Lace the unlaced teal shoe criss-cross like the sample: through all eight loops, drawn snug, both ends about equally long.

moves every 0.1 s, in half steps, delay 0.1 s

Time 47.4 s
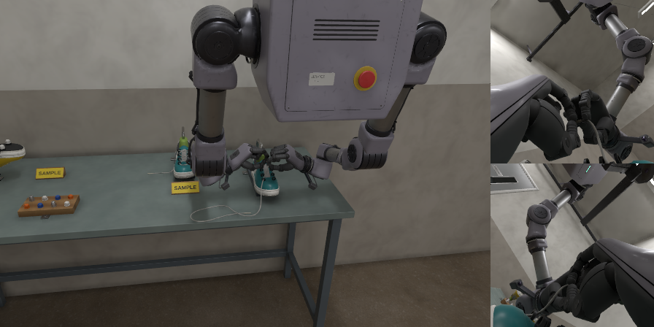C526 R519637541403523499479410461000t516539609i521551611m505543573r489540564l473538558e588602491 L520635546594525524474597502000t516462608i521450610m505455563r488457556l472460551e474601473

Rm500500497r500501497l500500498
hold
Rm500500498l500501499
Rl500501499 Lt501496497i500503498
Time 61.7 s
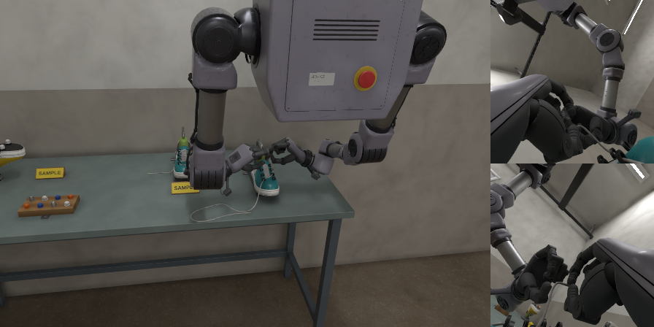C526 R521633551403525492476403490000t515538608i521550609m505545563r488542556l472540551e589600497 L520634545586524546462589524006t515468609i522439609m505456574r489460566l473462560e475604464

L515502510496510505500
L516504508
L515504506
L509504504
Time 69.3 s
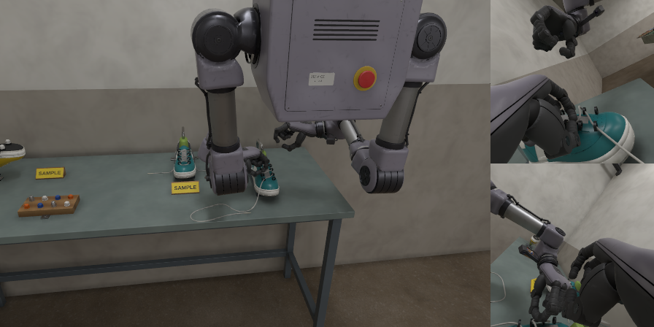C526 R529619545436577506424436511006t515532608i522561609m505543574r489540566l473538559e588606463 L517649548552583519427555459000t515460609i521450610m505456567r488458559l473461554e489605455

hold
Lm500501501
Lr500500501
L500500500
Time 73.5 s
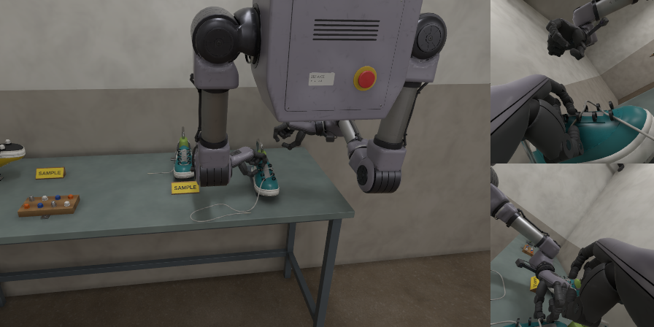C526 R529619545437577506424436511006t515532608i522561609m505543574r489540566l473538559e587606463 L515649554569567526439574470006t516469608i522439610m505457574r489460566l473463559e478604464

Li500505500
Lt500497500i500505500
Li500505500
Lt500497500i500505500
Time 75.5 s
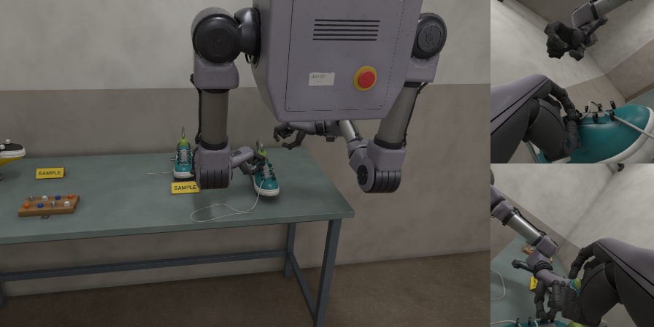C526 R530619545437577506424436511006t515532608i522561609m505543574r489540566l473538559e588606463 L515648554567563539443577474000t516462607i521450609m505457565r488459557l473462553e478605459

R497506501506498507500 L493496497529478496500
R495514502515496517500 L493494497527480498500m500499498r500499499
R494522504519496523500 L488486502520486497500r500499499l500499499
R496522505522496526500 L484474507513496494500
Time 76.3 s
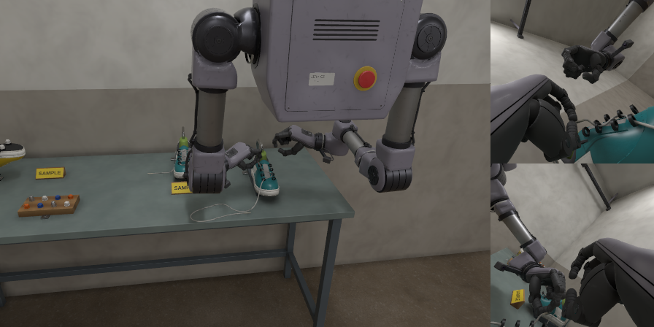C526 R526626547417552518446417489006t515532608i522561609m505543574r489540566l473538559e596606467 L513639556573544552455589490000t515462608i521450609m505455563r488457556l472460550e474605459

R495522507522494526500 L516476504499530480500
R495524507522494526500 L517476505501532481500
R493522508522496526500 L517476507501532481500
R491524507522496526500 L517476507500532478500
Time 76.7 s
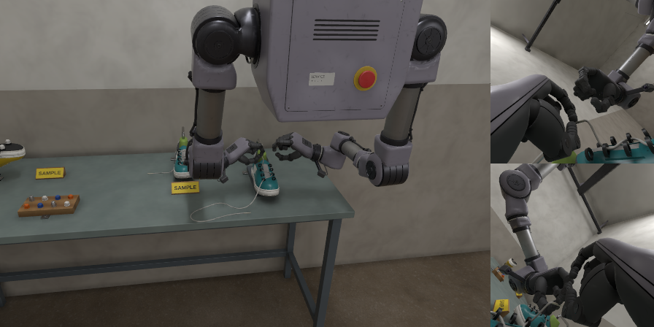C526 R525630549408532522463411474006t515532608i522561609m505543574r489540566l473538559e596605476 L517633556589532534467594499000t515463608i521451610m505455563r488457556l472460550e473601474

R493518506518496520500 L512480503500524483500
R497508503509498510500 L506490502500512494500t502497498i500503498
Lm500500502r500500501l500500502
hold
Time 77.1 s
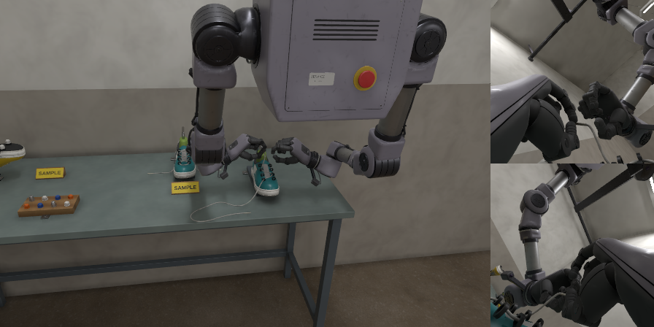C526 R524632550405520523473410466006t515532608i522561609m505543574r489540566l473538559e594604482 L519630556594525523474597502000t514462608i521451609m505455563r488457556l472460551e473597483

Lm500500503r500501502l500501502
hold
R492504503500494494500
R476512506501484486500
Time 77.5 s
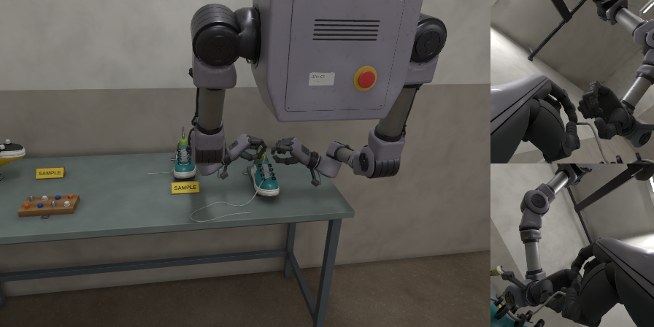C526 R523632550405522521471411465006t515532608i522561609m505543574r489540566l473538559e594604483 L519630556594525523474596502000t515462607i521451609m505455566r488458558l473461553e473597483

R467512508503482486500
R469510507501488492500
R481508503
R491506501
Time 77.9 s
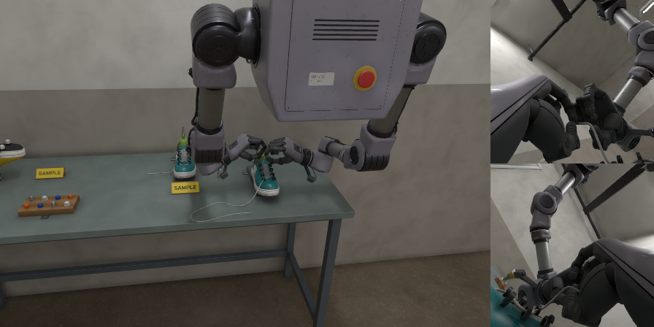C526 R517635551405528513469413462006t515532608i522561609m505543574r489540566l473538559e588602489 L519630556594525524474596502000t515462607i521451609m505455566r488458558l473461553e473597483

R496502500
hold
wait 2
Rt500503500i500497500
Rt500505500i499495500
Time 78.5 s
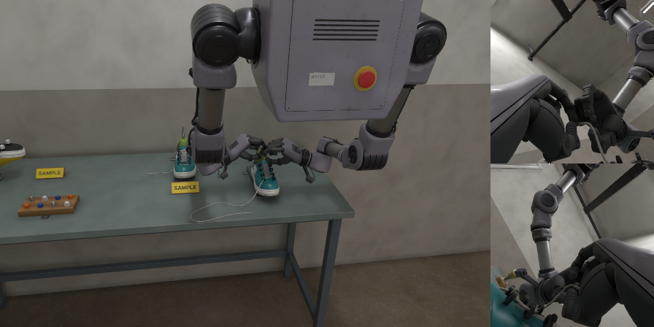C526 R517635551405528513469413462005t515532608i522561609m505543574r489540566l473538559e588602490 L519630556594525524474596502000t515462607i521451609m505455566r488458558l473461553e473597483

hold
Rt500503500i499495500
Rt500502500i499495500
Rt500503500i499495500
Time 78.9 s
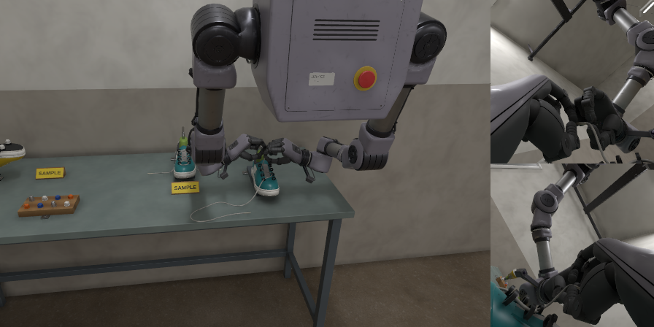C526 R517635551405528513469413462000t515537608i522555610m505543574r489540566l473538559e588602490 L519630556594525524474596502000t515462607i521451609m505455566r488458558l473461553e473597483

Rt500503500i499495500
Rt500504500
Rt500504500i499495499
Rt500505500
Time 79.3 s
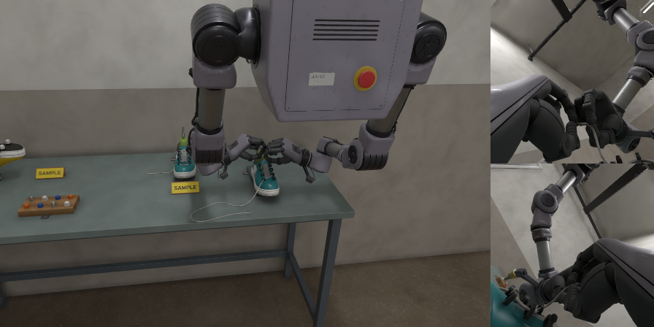C526 R517635551405528513469413462000t515540609i521551610m505543574r489540566l473538559e588602490 L519630556594525524474596502000t515462607i521451609m505455566r488458558l473461553e473597483

Rt500505499
Rt500501499i500499499 Lt503496498r500500501l500500501
Rt501504497i500495496m500500499r500500499l500500499
Rt501506496i499494495m500500497r500500497l500500497 Lt502498499i500501499
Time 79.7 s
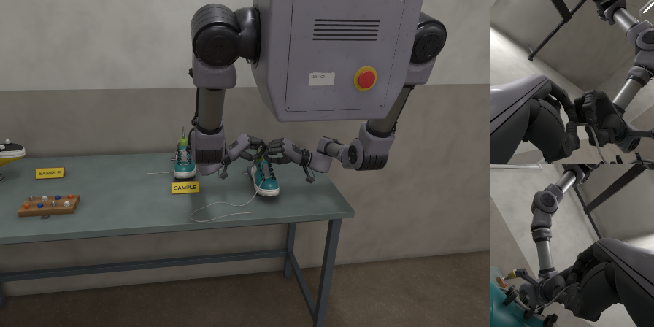C526 R517635551405528513469413462000t515540609i521550610m505543574r489540566l473538559e588602490 L519630556594525524474596502000t515462607i521451609m505455566r488458558l473461553e473597483

Lt499500500i500501500r500500499l500500499
Rm500500497r500500497 Lt500501500i500499500r500500499l500500499
Rm500500497r500500497l500500498
Rm500500497l500500498 Lt500502500i500498500
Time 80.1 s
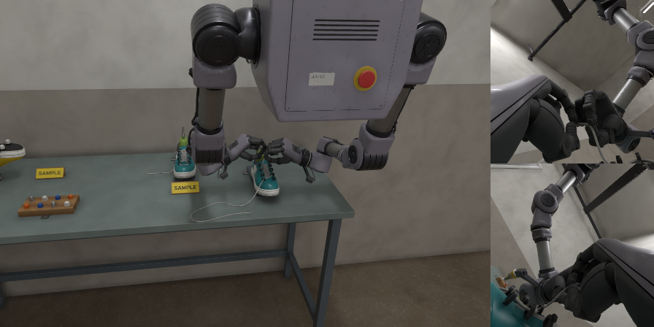C526 R517635551405528513469413462000t515540609i521550610m505543570r489540562l473538556e588602490 L519630556594525524474596502000t514463608i521450609m505455566r488458558l473461553e473597483

Rm500500497r500500497l500500498 Lt500502500
Rm500500497r500501497l500501498 Lt500505500i500494500m500500501r500500501l500500501
Rm500500497l500501498 Lt501507500i501489500m500501505r500501504l500501504
Lm500500505r500501506l500501505
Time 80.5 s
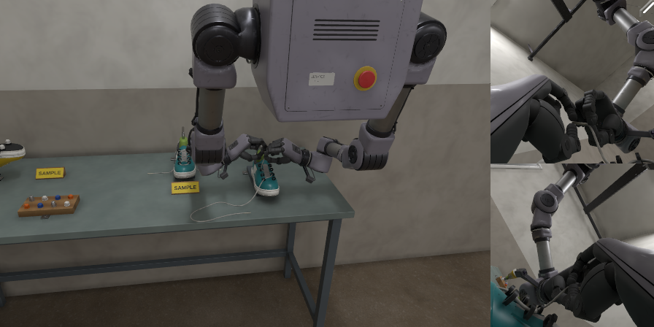C526 R517635551405528513469413462000t514540609i521550610m505543566r488541559l473539554e588602490 L519630556594525524474596502003t515468608i522445609m505456567r488459559l473461554e473597483

Rm500501498r500501499l500501499 Lt501502501m500500505
Rl500501499 Lm500500504r500501504l500501503
Lt500498501
L498500499t500498500r500500502
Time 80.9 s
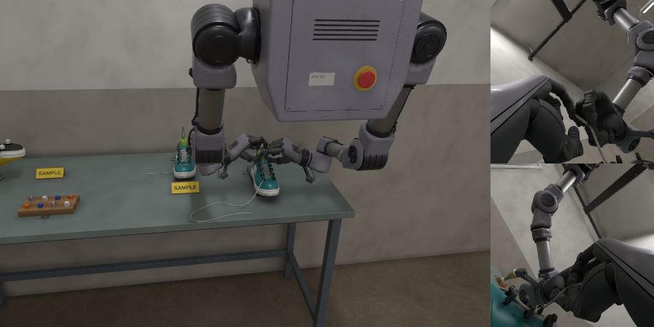C526 R517635551405528513469413462000t514540609i521550610m505544565r488542558l472540552e588602490 L519630556594525524474596502008t516470609i522438609m505456573r489460565l473463559e473597483

L496498499r500500501l500500501
R498500499 L485496494497498503500m500500501
L471490486493496506500
R501502498495502496500 L469486479489492513500
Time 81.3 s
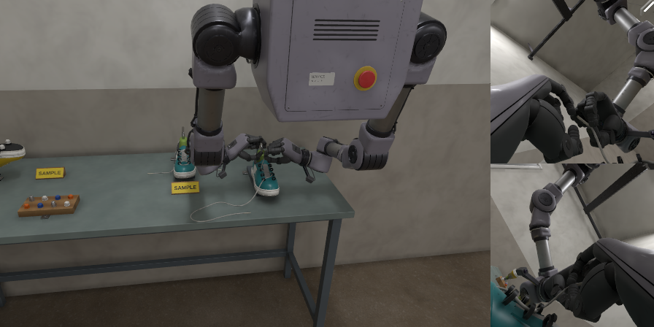C526 R517635551405528513469413462000t514540609i521550610m505544564r488542558l472540552e588602490 L516629555593528524472596500006t516468608i522438610m505456574r489460566l473463560e471599478

R505504498484504485500 L481486477485490518500
R510504497476504480500 L493486474481488521500
R510504497473506476500 L500488472480488522500
R508504497473506476500 L506490468484488519500
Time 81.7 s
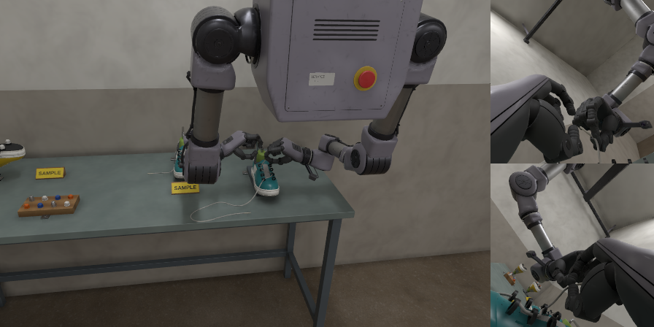C526 R518636550410542511456413476000t514540609i521550610m505544564r488542558l472540552e589604483 L513627550585545526458589485006t516468608i522438610m505456574r489460566l473463560e471604461

R508504497475506477500 L514498458489492513500
R509504499475504477500 L517502462493496506500
R509506499475504477500
R506504502475506477500
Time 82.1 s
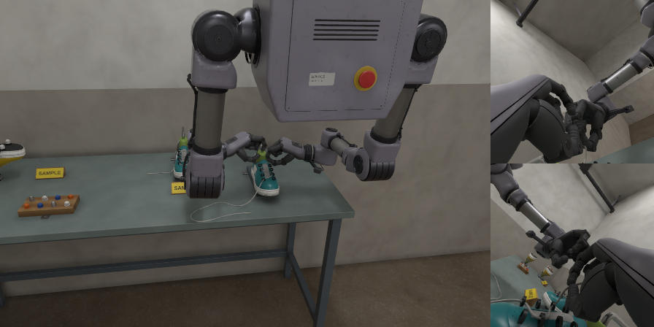C526 R521638550419558504441419494000t514540609i521550610m505544564r488542558l472540552e589605478 L515627543581552527453585478006t516468608i522438610m505456574r489460566l473463560e474606450

R506506500473506476500
R507506498472504478500
R507506498474504479500 L501500498
R506508500475504477500
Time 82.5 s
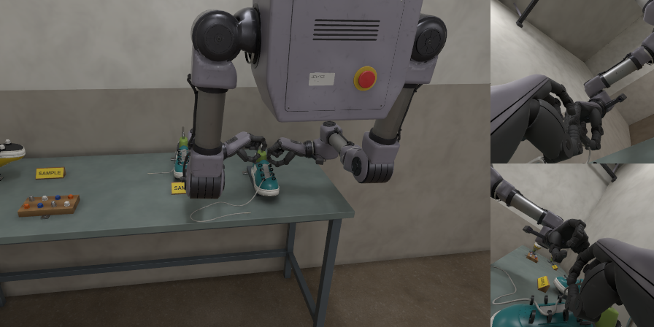C526 R522640549430571493429431512000t514540609i521550610m505544564r488542558l472540552e586605475 L515627543581551527453586478006t516468608i522438610m505456574r489460566l473463560e474606450

R506508500475504477500
R506510500473504476500
R506510502475506477500
R506512502475506475500
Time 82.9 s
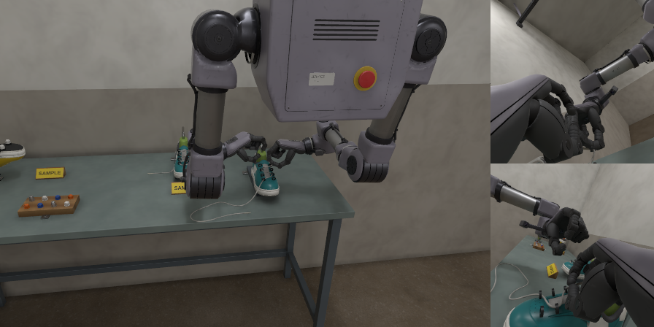C526 R524642549442579481419447526000t514540609i521550610m505544564r488542558l472540552e582605476 L515627543581551527453586478006t516468608i522438610m505456574r489460566l473463560e474606450

R506514502475504477500
R505512504479502481500
hold
R500500500497500497500
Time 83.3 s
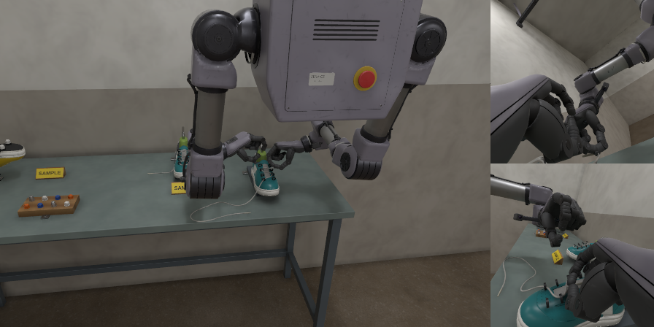C526 R526644549452583471414462534000t514540609i521550610m505544564r488542558l472540552e579604478 L515627543581551527453586478006t516468608i522438610m505456574r489460566l473463560e474606450

hold
R500500500
hold
R500500500498500499500 L499500502500498500500
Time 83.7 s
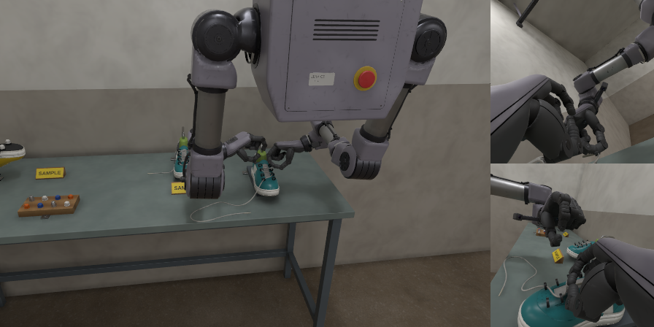C526 R526644549452583470414463535000t514540609i521550610m505544564r488542558l472540552e579604478 L515627543581551527453586478006t516468608i522438610m505456574r489460566l473463560e474606450

R499502502488500497500 L499496502499498504500
R499504504476500495500 L499492504497498507500
R500504506472500493500 L498490506498498510500
R500502504473500492500 L498490506498498510500
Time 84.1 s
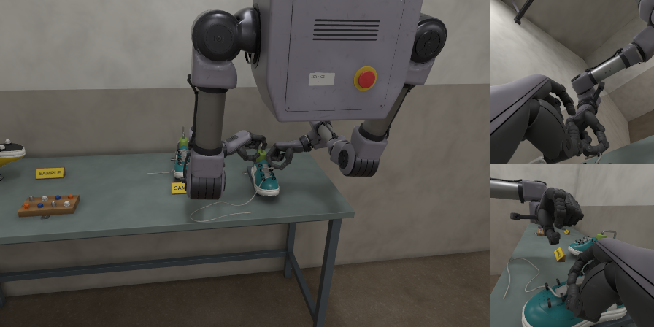C526 R525645549455579459413471539000t514540609i521550610m505544564r488542558l472540552e579603483 L515626544579555527450583476006t516468608i522438610m505456574r489460566l473463560e475606449

R499504502473500492500 L498492506497498507500
R499504504471502493500 L498490506497498507500
R500504506471502493500 L498490506497498507500
R500504504475500492500 L498490506496496509500
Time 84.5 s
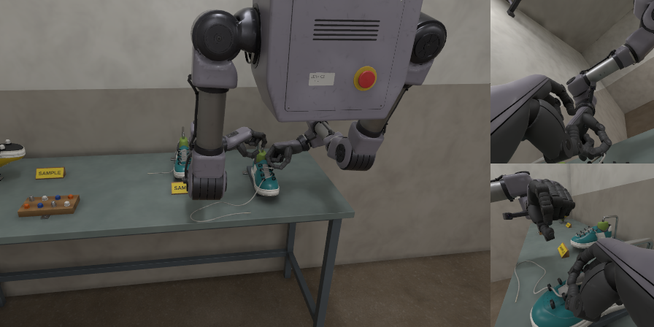C526 R525645549459571443412484545000t514540609i521550610m505544564r488542558l472540552e578601490 L514624545575561527445579474006t516468608i522438610m505456574r489460566l473463560e476606449

R499504504485500494500 L499490504496496509500
R497504507496498499500 L499490504499498508500
R499504508508494501500 L500490506499498508500
R500502511514490501500 L500490506496498509500
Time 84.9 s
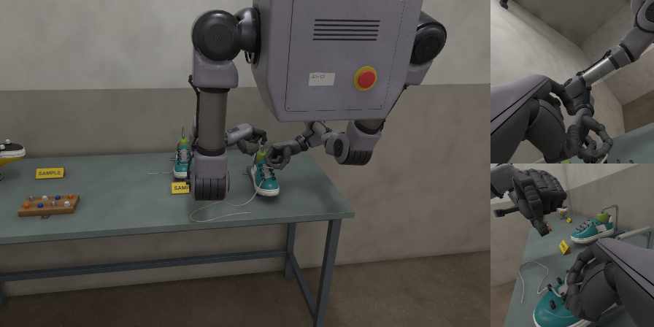C526 R525646550461569439411488544000t514540609i521550610m505544564r488542558l472540552e577600493 L514622546570566528441575471006t516468608i522438610m505456574r489460566l473463560e477606449

R499502508514490501500 L499492504496498509500
R497502507516490504500t502505497i500495497 L498490506496498509500
R498502506523494507500 L498490506497498507500
R500500506530498512500m500500501 L500490506499498508500
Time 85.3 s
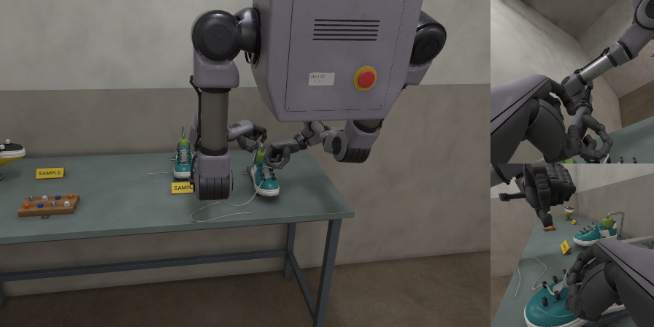C526 R525647553463576447409480535000t515540609i521550610m505544564r488542558l472540552e577599494 L513621547565571527437570468006t516468608i522438610m505456574r489460566l473463560e480606450

R499500504535502516500 L499492504498498510500
R497502503538504517500t502506497 L499492504496498509500
R495502502540512514500 L498490506497498507500
R497502503537516510500m500500499 L499492504497498507500
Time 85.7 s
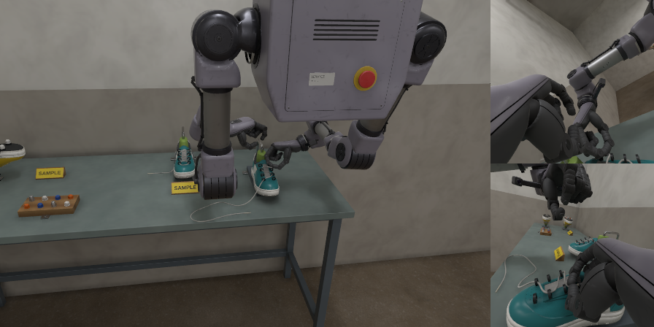C526 R524647555453583471413461531000t515540609i521550610m505544565r488542558l472540552e579602486 L512619548560575527433566466006t516468608i522438610m505456574r489460566l473463560e482606452

R497500501523512507500 L499496502
hold
hold
hold
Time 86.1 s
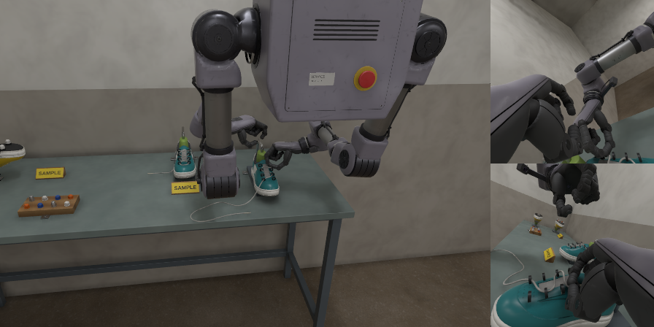C526 R523647555449584482416455531000t515540609i521550610m505544564r488542558l472540552e579604481 L512618549558577526431564465006t516468608i522438610m505456574r489460566l473463560e483606452

hold
hold
R501502498
hold
